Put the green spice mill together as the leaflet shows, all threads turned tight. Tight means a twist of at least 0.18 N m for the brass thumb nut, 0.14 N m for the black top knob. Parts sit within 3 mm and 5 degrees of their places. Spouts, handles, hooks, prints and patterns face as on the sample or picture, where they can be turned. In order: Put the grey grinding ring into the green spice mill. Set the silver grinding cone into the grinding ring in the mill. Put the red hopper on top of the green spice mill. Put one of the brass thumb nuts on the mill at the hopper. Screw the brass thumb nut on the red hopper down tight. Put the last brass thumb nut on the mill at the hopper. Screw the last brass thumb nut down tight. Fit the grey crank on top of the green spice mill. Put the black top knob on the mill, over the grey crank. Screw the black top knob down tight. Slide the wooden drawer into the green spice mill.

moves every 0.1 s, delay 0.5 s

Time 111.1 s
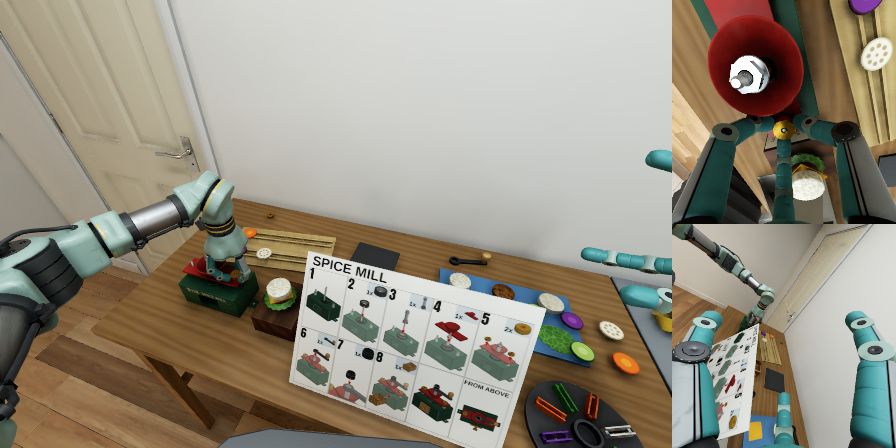C539 R577552306414507551550490586142t500418647i571541647m429541647e622611249 L435638368497600501507499600025t500521646i516488646m483490647e395575310

hold
hold
hold
L500499498t500496500i497503500m504502500
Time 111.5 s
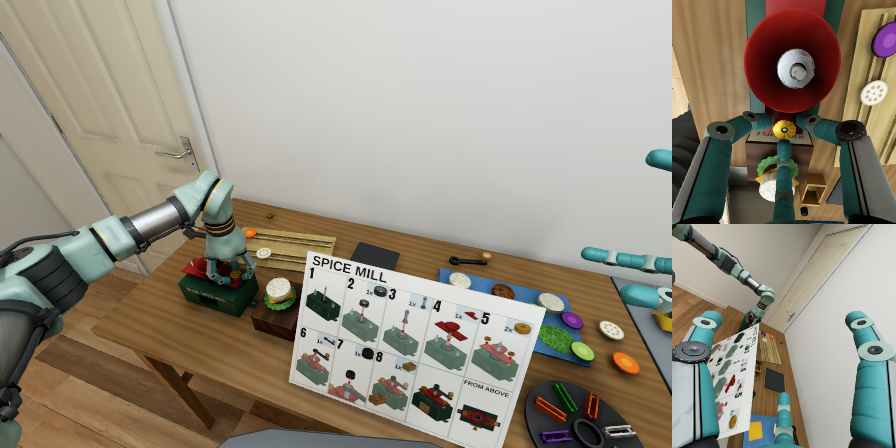C539 R577551306414507551550490586142t500418647i571541647m429541647e622611249 L435637368497600501459498591034t500524646i521487646m478487647e396578309

L500499498499501501500
Lt500496500i497502500m504502500
Lt500496500i496502500m504503500
Lt500501500i496502500m504502500
Lt500501500m504503500
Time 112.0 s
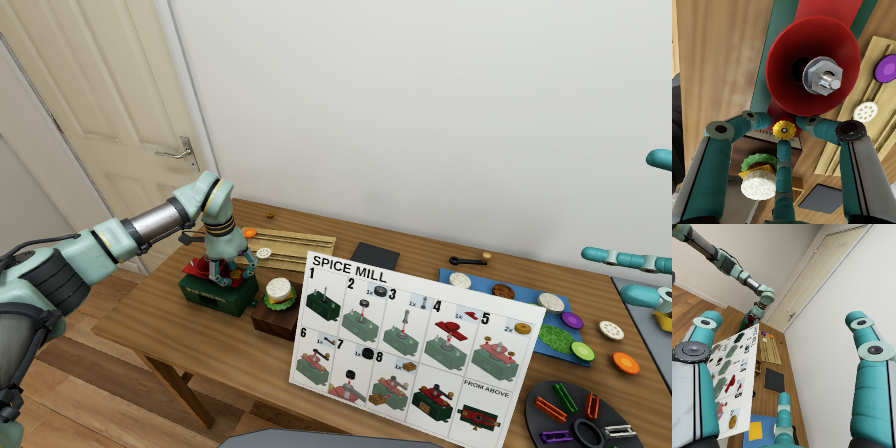C539 R577551306414507551550490586142t500418647i571541647m429541647e622611249 L435638368497600502450497587034t500524646i521487646m478488647e396579309

L500499499500503500500t500494498i494503498m506504497
L499499499500507500500t500481491i480511488m520511487
L499499499500510500500t500472484i469518476m532517475
L499499499500512500500
